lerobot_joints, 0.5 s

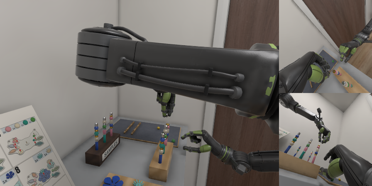R joints 38 9 -72 57 29 43 24, 524 139 59, 40 88 -26, 27 16 95, 15, tips 15 26 125, 15 68 125, 7 43 74, -10 40 66, -22 39 60. L joints 100 55 -101 93 104 -51 -15, 542 225 184, 0 1 -100, -66 75 1, 4, tips 15 -36 124, 24 -56 126, 7 -55 125, -10 -42 59, -21 -40 54. Torso joints 472. Base. Camera -65 479 404, 95 -22 -21, -22 -97 3
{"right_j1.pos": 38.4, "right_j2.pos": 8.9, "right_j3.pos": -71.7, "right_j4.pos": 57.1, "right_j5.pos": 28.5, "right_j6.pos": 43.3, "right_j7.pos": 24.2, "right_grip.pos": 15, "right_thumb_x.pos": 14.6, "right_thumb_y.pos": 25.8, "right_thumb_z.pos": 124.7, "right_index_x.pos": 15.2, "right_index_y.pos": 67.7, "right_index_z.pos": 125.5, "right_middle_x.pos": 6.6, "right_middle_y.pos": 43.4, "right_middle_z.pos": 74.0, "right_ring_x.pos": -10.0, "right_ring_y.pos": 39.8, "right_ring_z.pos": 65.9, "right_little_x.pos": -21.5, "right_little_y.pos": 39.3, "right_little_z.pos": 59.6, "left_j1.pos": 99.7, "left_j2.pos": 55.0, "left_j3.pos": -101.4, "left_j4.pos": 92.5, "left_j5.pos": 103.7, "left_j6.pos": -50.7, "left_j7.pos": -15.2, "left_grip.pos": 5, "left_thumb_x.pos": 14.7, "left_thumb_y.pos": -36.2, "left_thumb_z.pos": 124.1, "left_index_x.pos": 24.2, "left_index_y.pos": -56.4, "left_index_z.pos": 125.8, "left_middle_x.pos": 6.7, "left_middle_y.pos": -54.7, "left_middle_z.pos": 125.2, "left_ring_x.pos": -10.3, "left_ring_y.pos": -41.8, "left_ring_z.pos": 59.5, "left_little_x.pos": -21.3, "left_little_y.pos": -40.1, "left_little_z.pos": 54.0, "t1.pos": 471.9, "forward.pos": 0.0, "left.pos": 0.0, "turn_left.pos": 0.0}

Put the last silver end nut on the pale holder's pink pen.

{"right_j1.pos": 38.4, "right_j2.pos": 8.9, "right_j3.pos": -71.7, "right_j4.pos": 57.1, "right_j5.pos": 28.5, "right_j6.pos": 43.3, "right_j7.pos": 24.2, "right_grip.pos": 15, "right_thumb_x.pos": 14.7, "right_thumb_y.pos": 25.7, "right_thumb_z.pos": 124.7, "right_index_x.pos": 15.1, "right_index_y.pos": 68.5, "right_index_z.pos": 126.0, "right_middle_x.pos": 6.6, "right_middle_y.pos": 43.3, "right_middle_z.pos": 74.0, "right_ring_x.pos": -10.0, "right_ring_y.pos": 39.8, "right_ring_z.pos": 66.0, "right_little_x.pos": -21.3, "right_little_y.pos": 39.3, "right_little_z.pos": 59.7, "left_j1.pos": 99.4, "left_j2.pos": 55.5, "left_j3.pos": -100.7, "left_j4.pos": 93.7, "left_j5.pos": 104.6, "left_j6.pos": -51.4, "left_j7.pos": -16.6, "left_grip.pos": 0, "left_thumb_x.pos": 15.6, "left_thumb_y.pos": -42.2, "left_thumb_z.pos": 122.4, "left_index_x.pos": 23.2, "left_index_y.pos": -52.7, "left_index_z.pos": 124.6, "left_middle_x.pos": 6.5, "left_middle_y.pos": -52.7, "left_middle_z.pos": 124.2, "left_ring_x.pos": -10.6, "left_ring_y.pos": -42.0, "left_ring_z.pos": 59.3, "left_little_x.pos": -21.6, "left_little_y.pos": -40.1, "left_little_z.pos": 54.5, "t1.pos": 471.9, "forward.pos": -0.2, "left.pos": 0.0, "turn_left.pos": 0.0}
